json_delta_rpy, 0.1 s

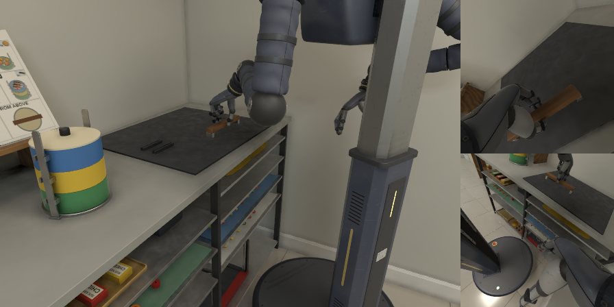R 119 -201 879, -38 7 -92, 63 74 -21, 96, tips 15 -12 123, 21 106 124, 4 106 125, -13 107 122, -28 104 102. L 405 187 892, 0 0 -100, -90 -44 0, 22, tips 15 -27 124, 23 -64 125, 7 -64 125, -10 -42 56, -22 -42 51. Base. Camera -576 800 1253, 77 -51 -39, -55 -84 0

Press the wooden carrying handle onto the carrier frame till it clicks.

{"left": {"position": {"x": -0.8, "y": 3.1, "z": 9.0}, "rotation": {"roll": 0.0, "pitch": 0.0, "yaw": 0.3}, "grip": 0.07}}
